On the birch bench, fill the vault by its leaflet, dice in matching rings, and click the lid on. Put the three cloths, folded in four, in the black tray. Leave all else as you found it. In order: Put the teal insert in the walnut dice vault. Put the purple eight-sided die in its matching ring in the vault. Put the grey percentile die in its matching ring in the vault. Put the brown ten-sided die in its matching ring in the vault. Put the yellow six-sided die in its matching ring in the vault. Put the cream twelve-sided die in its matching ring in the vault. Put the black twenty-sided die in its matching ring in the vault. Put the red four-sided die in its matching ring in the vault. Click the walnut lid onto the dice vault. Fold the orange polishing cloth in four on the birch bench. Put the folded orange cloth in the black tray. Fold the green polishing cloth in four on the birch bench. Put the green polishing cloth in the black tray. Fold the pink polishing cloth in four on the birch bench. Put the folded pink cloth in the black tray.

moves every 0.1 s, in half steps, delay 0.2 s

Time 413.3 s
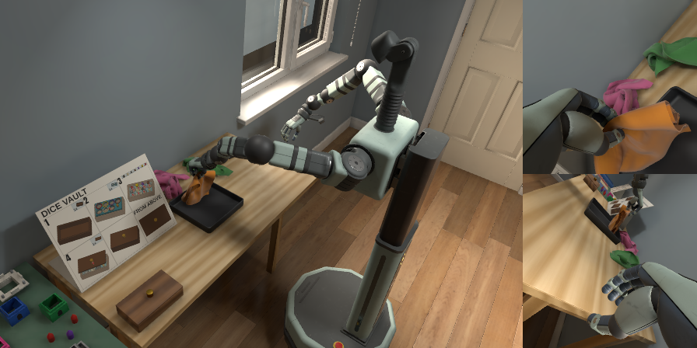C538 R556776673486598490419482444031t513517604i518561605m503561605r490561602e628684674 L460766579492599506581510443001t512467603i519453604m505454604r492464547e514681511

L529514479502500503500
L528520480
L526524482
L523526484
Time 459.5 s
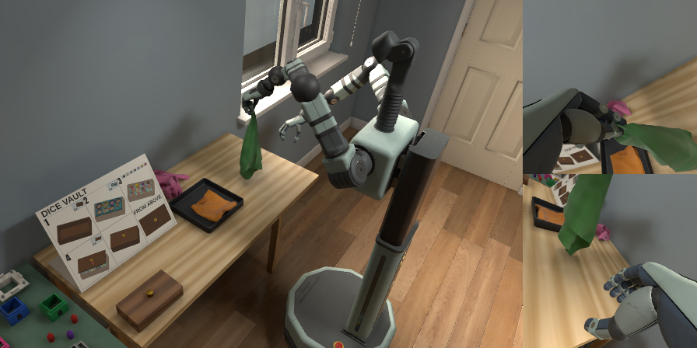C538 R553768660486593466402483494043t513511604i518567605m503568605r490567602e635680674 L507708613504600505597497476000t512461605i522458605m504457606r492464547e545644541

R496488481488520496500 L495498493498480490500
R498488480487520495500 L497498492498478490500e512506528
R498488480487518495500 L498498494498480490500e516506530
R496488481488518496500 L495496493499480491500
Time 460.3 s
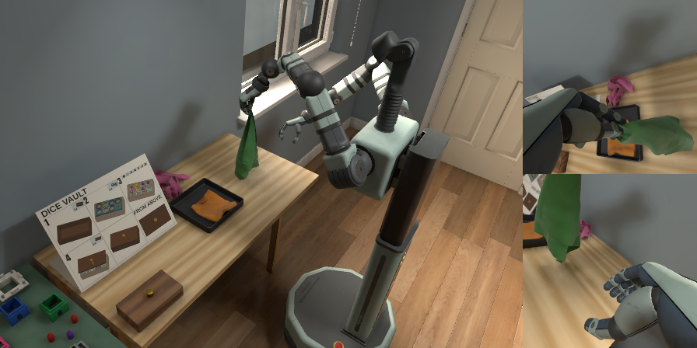C538 R551764653480587455404491525043t513511604i518567605m503568605r490567602e638678673 L505708612518598505598482507000t512461605i522458606m501459606r492464547e550646551

R496488481488520496500 L495498493500480493500e508516529
R496490481489520498500 L495498493500480493500e508516526
R497488478488518501500 L497498492500478493500e511514522
R497490478490520502500 L499500491503478493500
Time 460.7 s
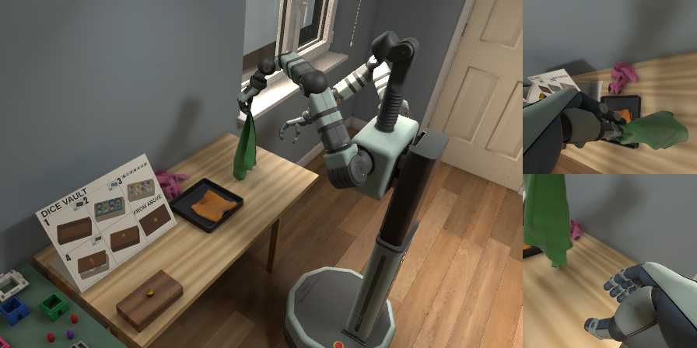C538 R550761649476583450408497539043t513511604i518567605m503568605r490567602e638677673 L504707611523597507594476522000t512461605i522458606m501459606r492464547e553648556

R495492479491520504500 L499500491504478495500
R494492477489520505500 L496498491505478497500
R494490477490520507500 L496498491503478498500e506508513
R494490477490520507500 L497498492503478498500
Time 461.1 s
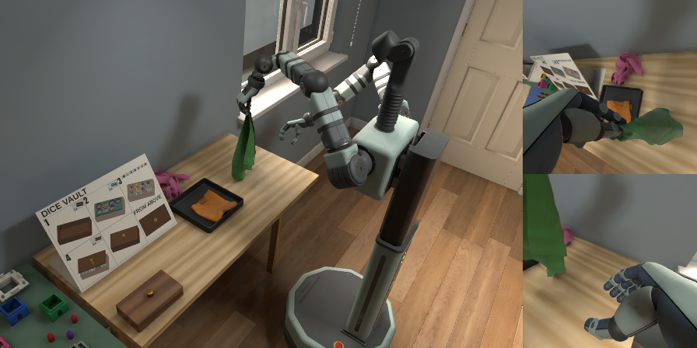C538 R549760645467578448415499552043t513511604i518567605m503568605r490568602e638677673 L504707611526596513588471537000t512461605i522458606m501459606r492464547e555649559

R496492476490520507500 L500498493505476497500
R496492476490520507500 L500498493505476497500
R493492476491520509500e488518504 L497500492505478497500e501506509
R493492476491520509500 L496500491504478495500e500506507
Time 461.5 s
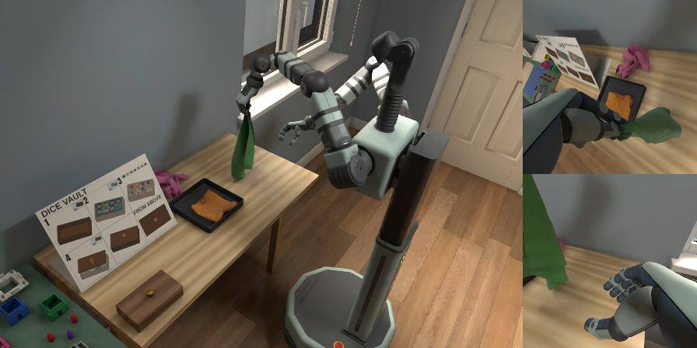C538 R547758640455572448423499564043t513511604i518567605m503568605r490568602e637679674 L503707610525595520580468550000t512461605i522458606m501459606r492464547e555650561

R494492477490520507500 L498498490505478497500i495510496e499508508
R494492477490520507500 L499498491505478497500e497512510
R493494476490520507500 L499500491505478497500e497510510
R493492476491520509500 L500500493505478497500e499506508
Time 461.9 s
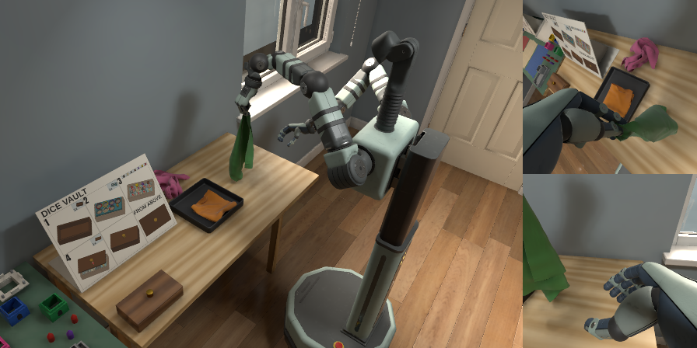C538 R545756636444566450434500575043t513511604i518567605m503568605r490568602e634682674 L502707609524593527570464562000t512461605i522457606m501459606r492464547e555651562

R494492475491520509500 L500500493505478497500
R494492477490520507500 L499498491505476497500
R493492476490520507500 L499498491505476497500e497506507
R493494476490520507500 L497498492502478496500e500504503
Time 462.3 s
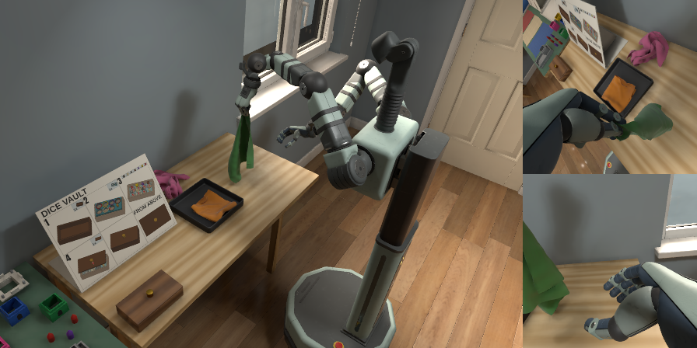C538 R543755632433559455446502584043t513511604i518567605m503568605r490568602e628684673 L501707609522592533558460571000t512461605i522457606m501459606r492464547e555652563

R493494476490520507500e461516490 L497500492502478496500e498504504
R495494479492516506500e474532498 L500500493503482498500e493508505
R496496481495512506500e489554505 L501500494503486498500
R497496482496510505500e502592513 L501498494503488498500
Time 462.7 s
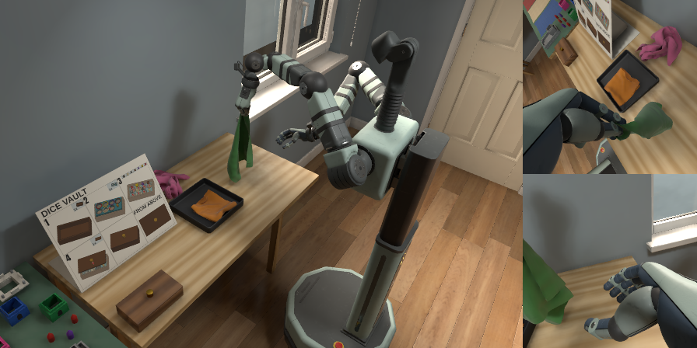C538 R541753627424552462458506591043t513511604i518567605m503568605r490568602e620685671 L500706608518591539544458579000t512460605i522457606m501459606r492464547e555652563

R495494486496510505500e514628512 L501498494503488498500
R494490487496510505500e522648499 L501498494503490498500
R497490495498510504500e530648487 L501500494502490499500
R499492498498512504500e527620479 L501500494502490499500
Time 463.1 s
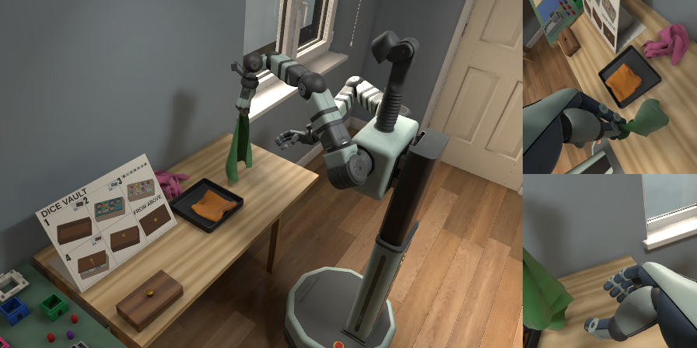C538 R540753624419548465465508593043t513511604i518567605m503568605r490568602e620704673 L500706608516589542536455582000t512460605i522457606m501459606r492464547e554653563

R500494497498512504500e519590475 L501500494502490499500e499502498
R498492487495514506500e505576469 L501498494503486498500
R495490479493518507500e492566464 L500498493503482498500
R492490474491520509500e478552462 L499500491505478497500
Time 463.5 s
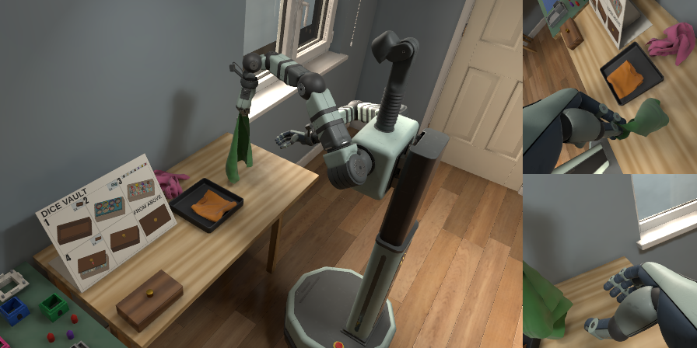C538 R539752623416546471472510596043t513511604i518567605m503568605r490568602e626730669 L500706608513589544530454584000t512460605i522457606m501459606r492464547e553653563

R492490474489520508500 L497500492505478497500
R494492477490516507500 L498500494505480497500e492500496
R497494485495512506500 L501498494503486498500
R499494491498508504500 L503498493502492499500
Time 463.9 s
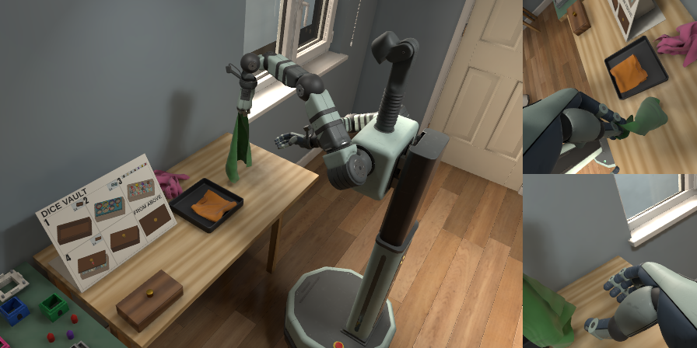C538 R537750619410539480485516598043t513511604i518567605m503568605r490568602e623743661 L499706607508587548516451586000t512460605i522457606m502459606r492464547e552654563

hold
hold
hold
hold
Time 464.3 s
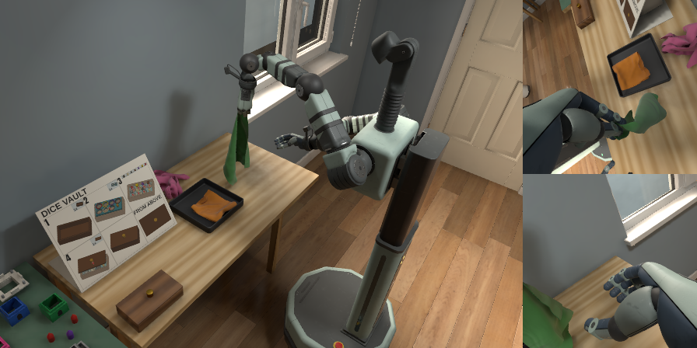C538 R537750617409537483489517598043t513511604i518567605m503568605r490568602e619744659 L499706606507587550511450586000t512460605i522457606m501459606r492464547e552653562

hold
L503500498
hold
hold
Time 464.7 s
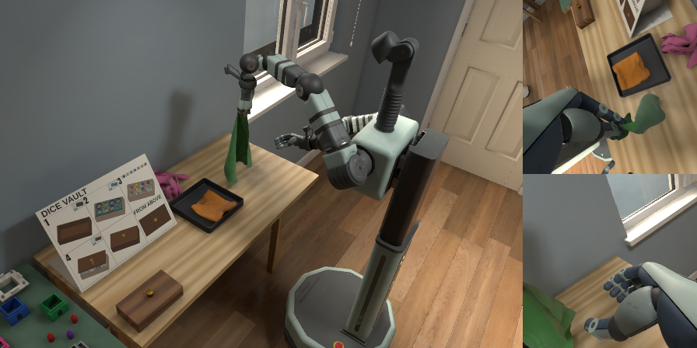C538 R537750617409537483489517598043t513511604i518567605m503568605r490568602e619744659 L499706607507587550511450586000t512460605i522457606m502459606r492464547e552653562

hold
hold
hold
hold
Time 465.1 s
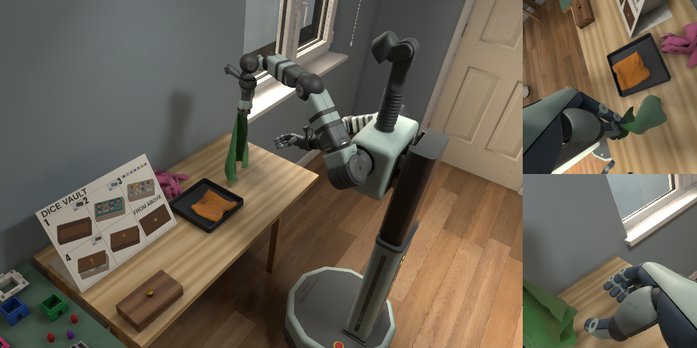C538 R537750617409537483489517598043t513511604i518567605m503568605r490568602e619744659 L499706607507587550511450586000t512460605i522457606m502459606r492464547e552653562

hold
hold
hold
hold
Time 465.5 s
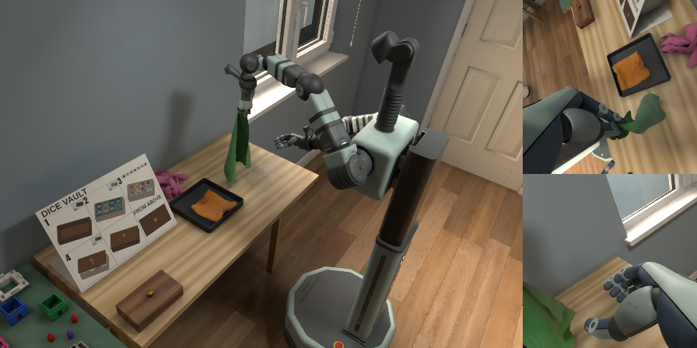C538 R537750617409537483489517598043t513511604i518567605m503568605r490568602e619744659 L499706607507587550511450586000t512460605i522457606m501459606r492464547e552653562

hold
hold
hold
hold
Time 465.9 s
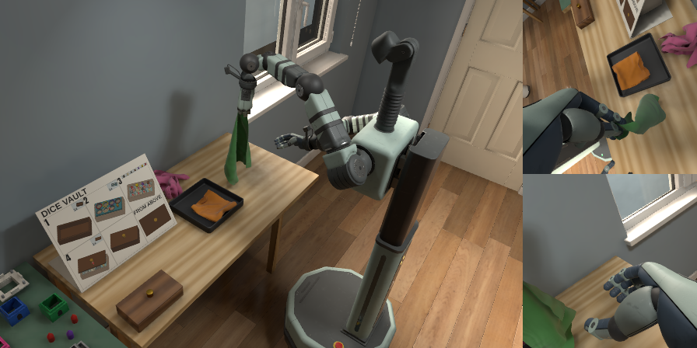C538 R537750617409537483489517598043t513511604i518567605m503568605r490568602e619744659 L499706607507587550511450586000t512460605i522457606m502459606r492464547e552653562

hold
hold
hold
hold
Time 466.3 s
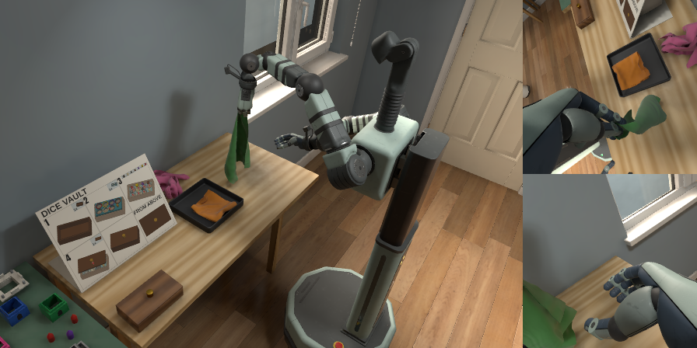C538 R537750617409537483489517598043t513511604i518567605m503568605r490568602e619744659 L499706607507587550511450586000t512460605i522457606m501459606r492464547e552653562

hold
hold
hold
hold
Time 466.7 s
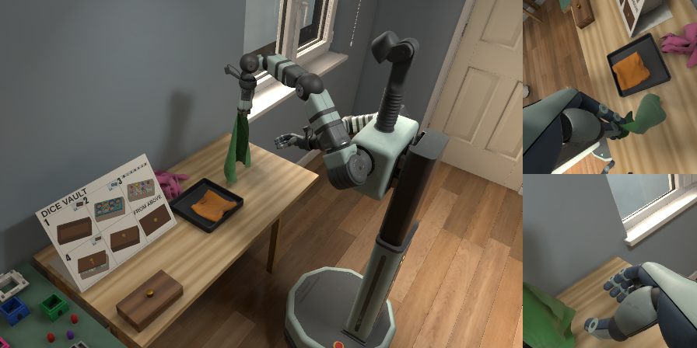C538 R537750617409537483489517598043t513511604i518567605m503568605r490568602e619744659 L499706607507587550511450586000t512460605i522457606m502459606r492464547e552653562

hold
hold
hold
hold
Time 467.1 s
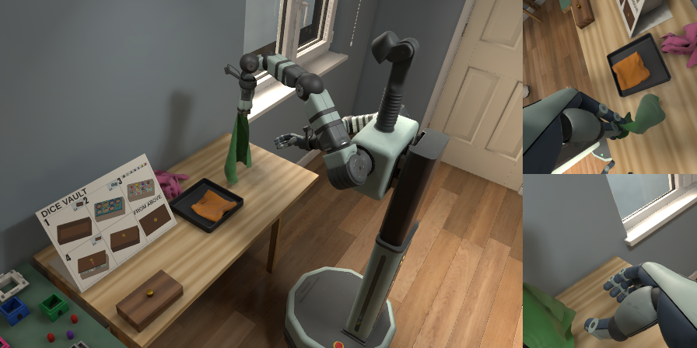C538 R537750617409537483489517598043t513511604i518567605m503568605r490568602e619744659 L499706607507587550511450586000t512460605i522457606m502459606r492464547e552653562

hold
hold
hold
hold
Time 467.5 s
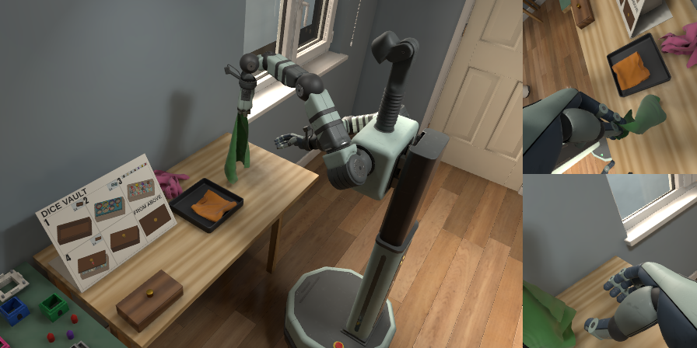C538 R537750617409537483489517598043t513511604i518567605m503568605r490568602e619744659 L499706607507587550511450586000t512460605i522457606m502459606r492464547e552653562

hold
hold
hold
hold
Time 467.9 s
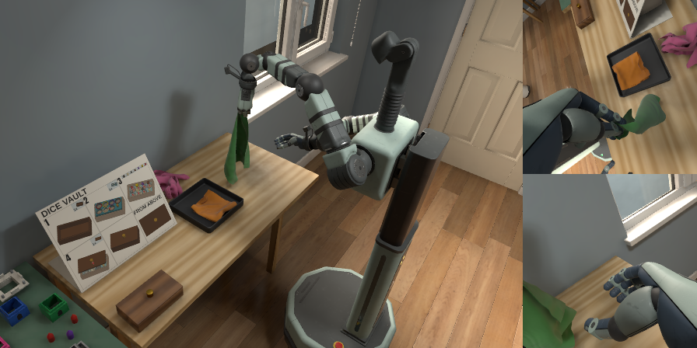C538 R537750617409537483489517598043t513511604i518567605m503568605r490568602e619744659 L499706607507587550511450586000t512460605i522457606m502459606r492464547e552653562

hold
hold
hold
hold
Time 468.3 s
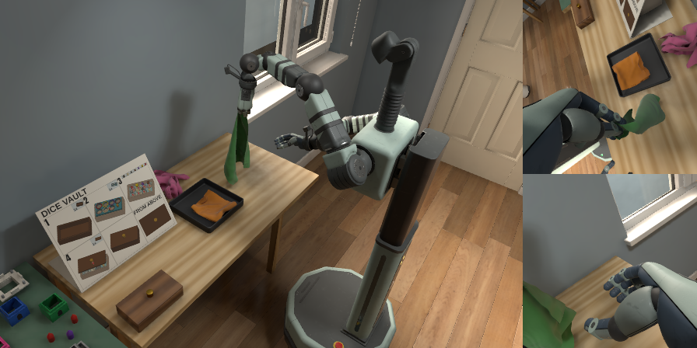C538 R537750617409537483489517598043t513511604i518567605m503568605r490568602e619744659 L499706607507587550511450586000t512460605i522457606m502459606r492464547e552653562

hold
hold
hold
hold
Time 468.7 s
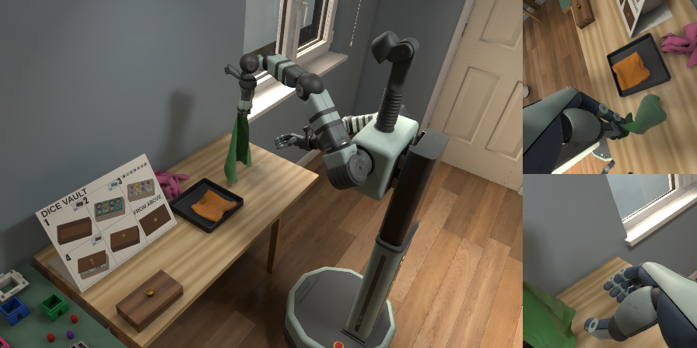C538 R537750617409537483489517598043t513511604i518567605m503568605r490568602e619744659 L499706607507587550511450586000t512460605i522457606m502459606r492464547e552653562

hold
hold
hold
hold
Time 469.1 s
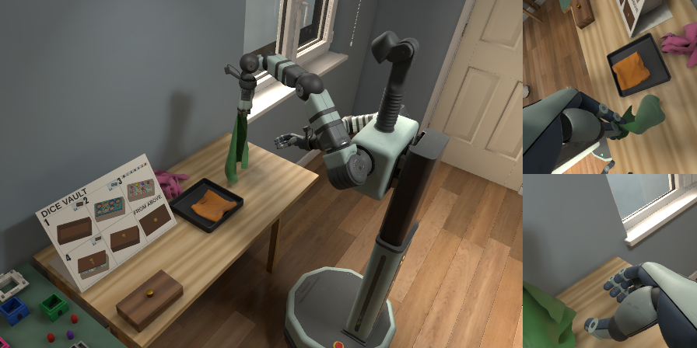C538 R537750617409537483489517598043t513511604i518567605m503568605r490568602e619744659 L499706607507587550511450586000t512460605i522457606m502459606r492464547e552653562

hold
hold
hold
hold
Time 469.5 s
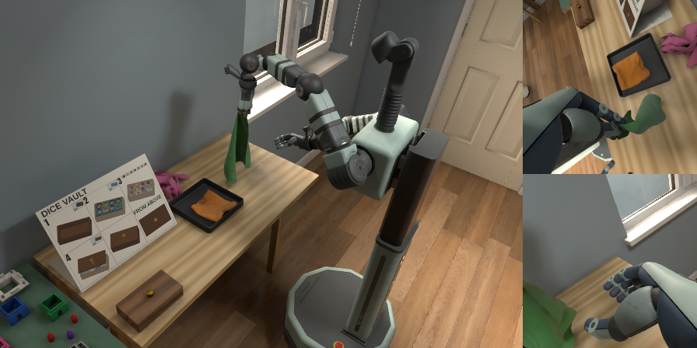C538 R537750617409537483489517598043t513511604i518567605m503568605r490568602e619744659 L499706607507587550511450586000t512460605i522457606m502459606r492464547e552653562

hold
hold
hold
hold
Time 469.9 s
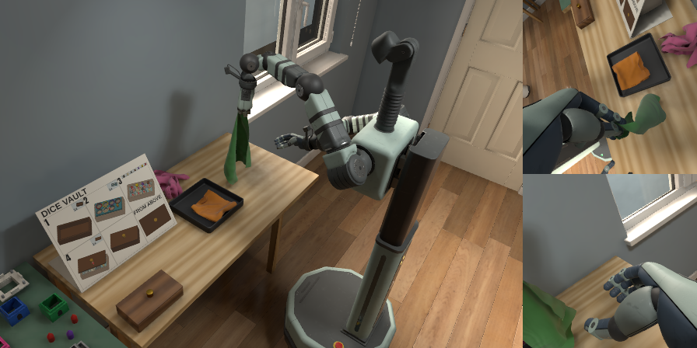C538 R537750617409537483489517598043t513511604i518567605m503568605r490568602e619744659 L499706607507587550511450586000t512461605i522457606m502460606r492464547e552653562

hold
hold
hold
hold
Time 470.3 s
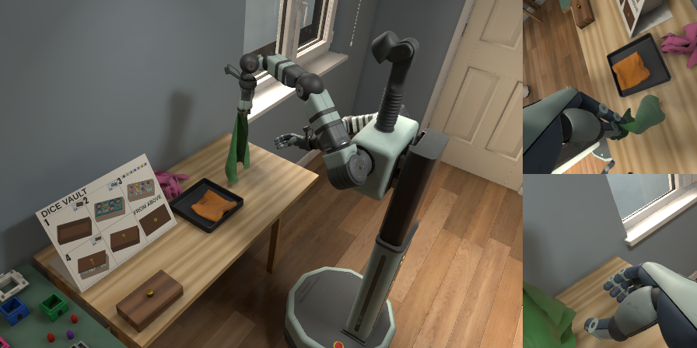C538 R537750617409537483489517598043t513511604i518567605m503568605r490568602e619744659 L499706607507587550511450586000t512461605i522457606m502460606r492464547e552653562

hold
hold
hold
hold
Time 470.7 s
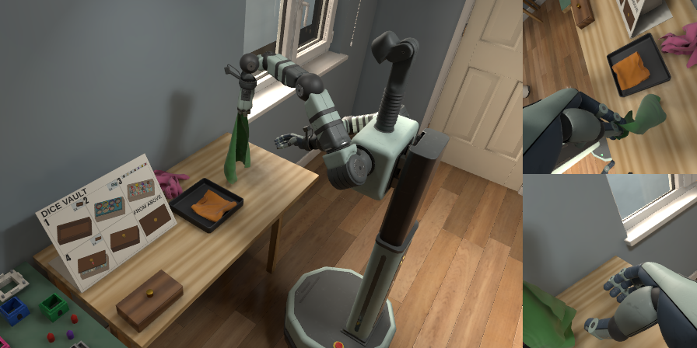C538 R537750617409537483489517598043t513511604i518567605m503568605r490568602e619744659 L499706607507587550511450586000t512461605i522457606m502460606r492464547e552653562

hold
hold
hold
hold
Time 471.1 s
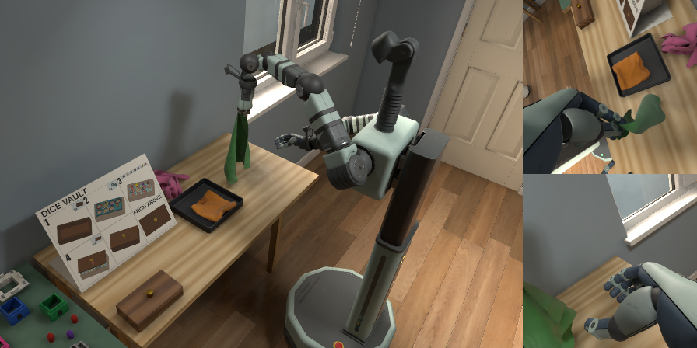C538 R537750617409537483489517598043t513511604i518567605m503568605r490568602e619744659 L499706607507587550511450586000t512461605i522457606m502460606r492464547e552653562

hold
hold
hold
hold
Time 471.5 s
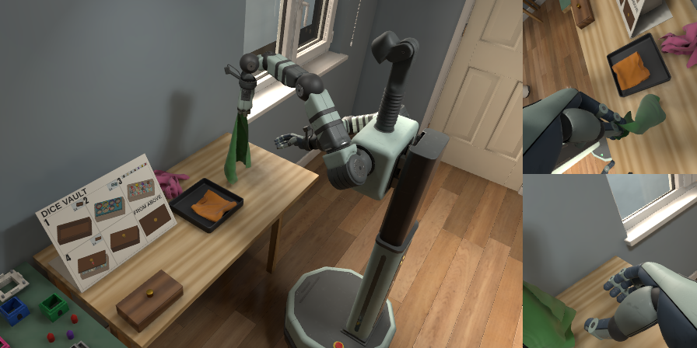C538 R537750617409537483489517598043t513511604i518567605m503568605r490568602e619744659 L499706607507587550511450586000t512461605i522457606m502460606r492464547e552653562

hold
hold
hold
hold
hold
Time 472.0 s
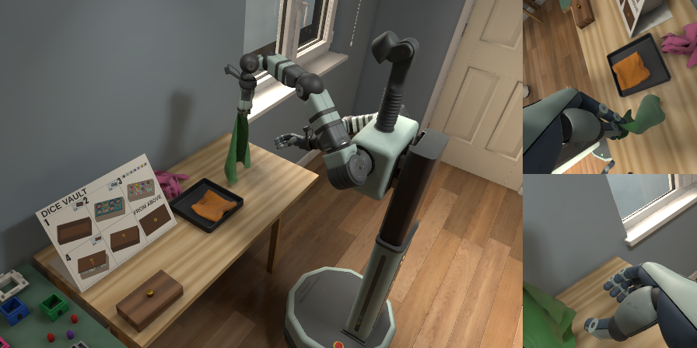C538 R537750617409537483489517598043t513511604i518567605m503568605r490568602e619744659 L499706607507587550511450586000t512461605i522457606m502460606r492464547e552653562

hold
hold
hold
hold
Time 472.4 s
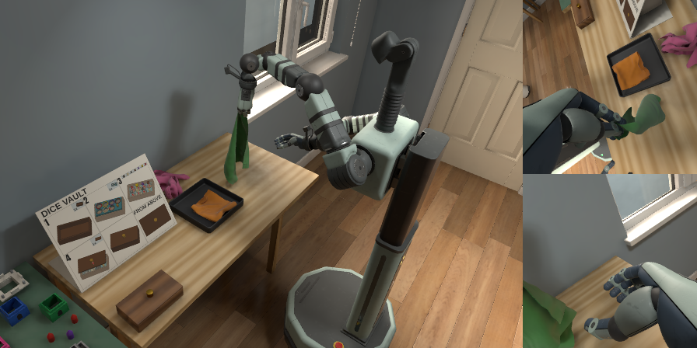C538 R537750617409537483489517598043t513511604i518567605m503568605r490568602e619744659 L499706607507587550511450586000t512461605i522457606m502460606r492464547e552653562

hold
hold
hold
hold
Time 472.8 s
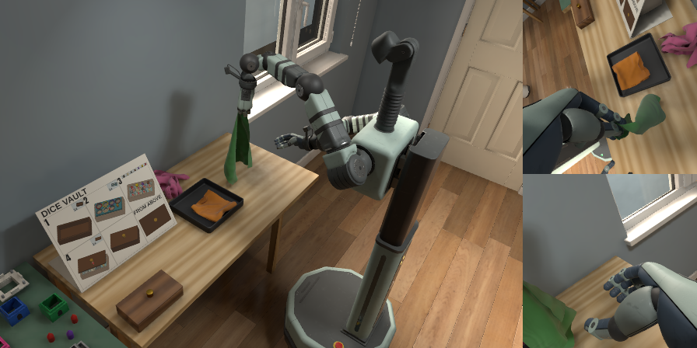C538 R537750617409537483489517598043t513511604i518567605m503568605r490568602e619744659 L499706607507587550511450586000t512461605i522457606m502460606r492464547e552653562

hold
hold
hold
hold
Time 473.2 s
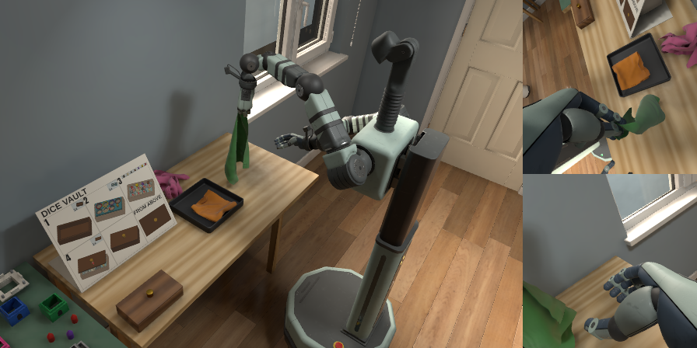C538 R537750617409537483489517598043t513511604i518567605m503568605r490568602e619744659 L499706607507587550511450586000t512461605i522457606m502460606r492464547e552653562

hold
hold
hold
hold
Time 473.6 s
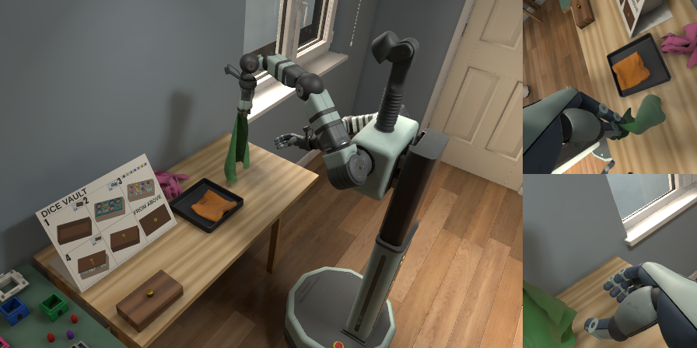C538 R537750617409537483489517598043t513511604i518567605m503568605r490568602e619744659 L499706607507587550511450586000t513461605i522457606m502460606r492464547e552653562

hold
hold
hold
hold
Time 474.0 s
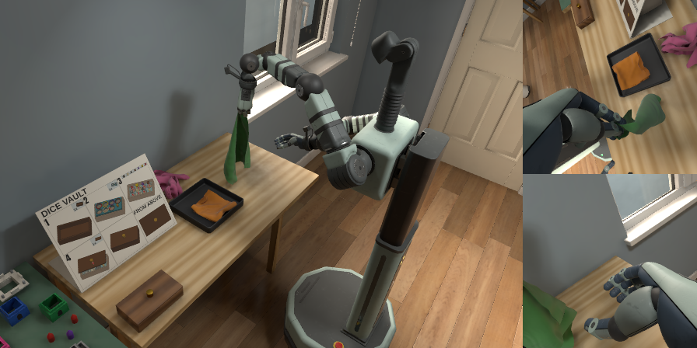C538 R537750617409537483489517598043t513511604i518567605m503568605r490568602e619744659 L499706607507587550511450586000t513461605i522457606m502460606r492464547e552653562

hold
hold
hold
hold
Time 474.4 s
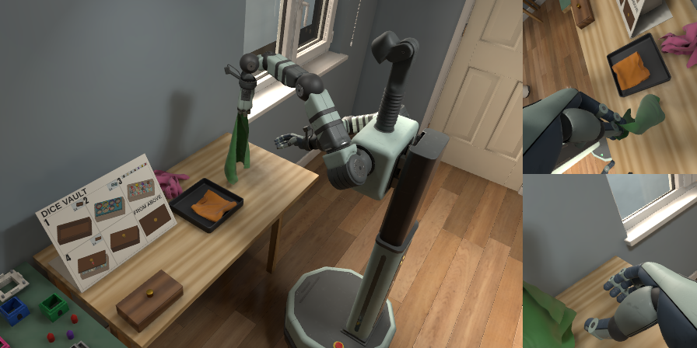C538 R537750617409537483489517598043t513511604i518567605m503568605r490568602e619744659 L499706607507587550511450586000t513461605i522457606m502460606r492464547e552653562

hold
hold
hold
hold
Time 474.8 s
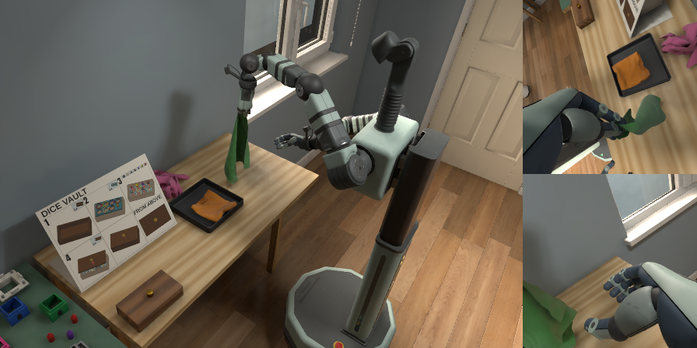C538 R537750617409537483489517598043t513511604i518567605m503568605r490568602e619744659 L499706607507587550511450586000t513461605i522457606m502460606r492464547e552653562

hold
hold
hold
hold
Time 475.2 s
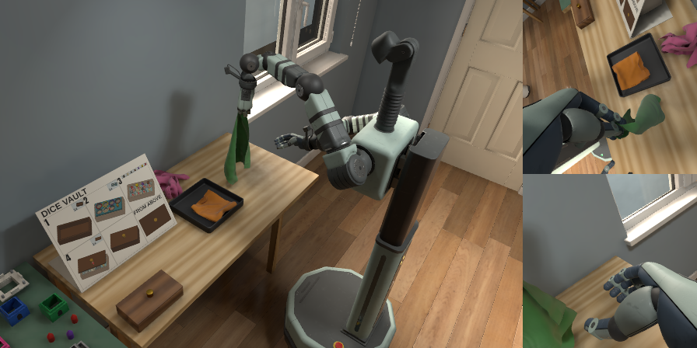C538 R537750617409537483489517598043t513511604i518567605m503568605r490568602e619744659 L499706607507587550511450586000t513461605i522457606m502460606r492464547e552653562

hold
hold
hold
hold
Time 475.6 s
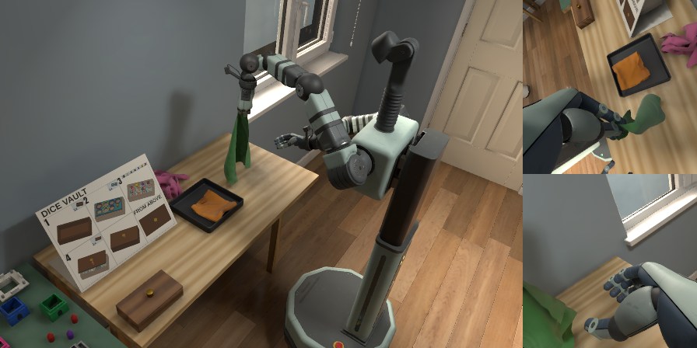C538 R537750617409537483489517598043t513511604i518567605m503568605r490568602e619744659 L499706607507587550511450586000t513461605i522457606m502460606r492464547e552653562

hold
hold
hold
hold
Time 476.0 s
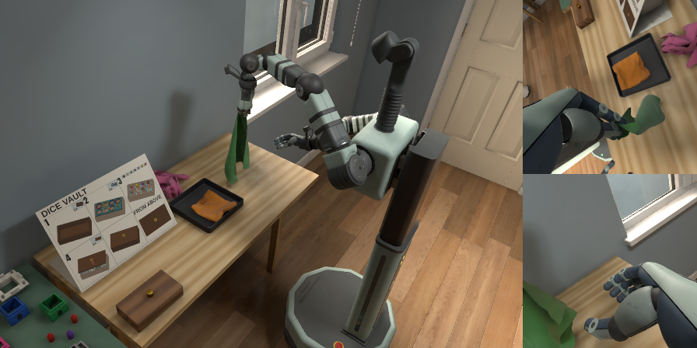C538 R537750617409537483489517598043t513511604i518567605m503568605r490568602e619744659 L499706607507587550511450586000t513461605i522457606m502460606r492464547e552653562

hold
hold
hold
hold
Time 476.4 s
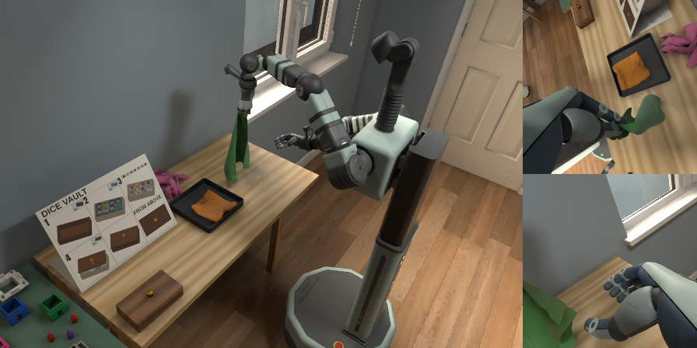C538 R537750617409537483489517598043t513511604i518567605m503568605r490568602e619744659 L499706607507587550511450586000t513461605i522457606m502460606r492464547e552653562

hold
hold
hold
hold
